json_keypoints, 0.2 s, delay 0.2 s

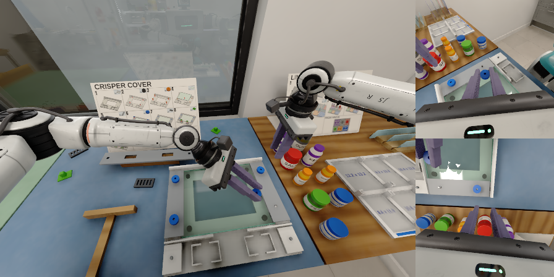R 480 -240 112, 0 -1 -100, 100 4 0, 34. L 331 -136 101, -26 -76 -59, -95 32 1, 25. Base. Camera 151 2 497, 71 2 -71, 2 -100 0
{"right": {"points": [480.7, -239.4, 232.4, 453.3, -241.5, 112.5, 507.1, -239.2, 112.3]}, "left": {"points": [362.1, -44.0, 172.0, 309.2, -128.4, 101.3, 352.2, -142.9, 101.0]}, "base": [0.0, 0.0, 0.000]}

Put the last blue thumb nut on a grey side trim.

{"right": {"points": [480.8, -239.6, 232.9, 453.4, -241.5, 113.0, 507.2, -239.2, 112.8]}, "left": {"points": [350.0, -116.7, 149.0, 310.1, -205.6, 78.3, 329.1, -211.9, 78.3]}}
